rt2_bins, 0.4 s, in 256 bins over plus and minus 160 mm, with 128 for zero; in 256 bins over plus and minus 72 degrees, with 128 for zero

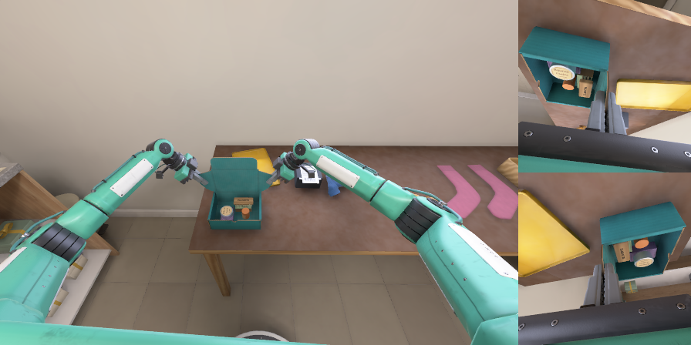R 693 -6 149, 3 57 -82, -100 2 -2, 2. L 680 261 143, 9 -57 -81, 99 12 2, 2. Base. Head 3 44. Camera 139 6 742, 71 4 -70, 6 -100 0

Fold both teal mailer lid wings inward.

0 116 131 128 128 128 93 255 114 122 128 127 128 174 254 128 128 128 128 128
